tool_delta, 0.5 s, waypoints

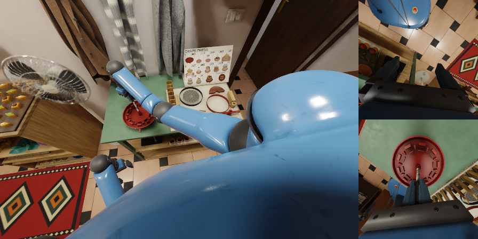R -299 599 486, 1 100 0, 45 0 89, 11. L -330 753 84, 0 100 0, -88 0 -47, 94. Base. Head -28 61. Camera 826, 0 87 49, 100 0 0

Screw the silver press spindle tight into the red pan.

R500500500500500491512 L500500500
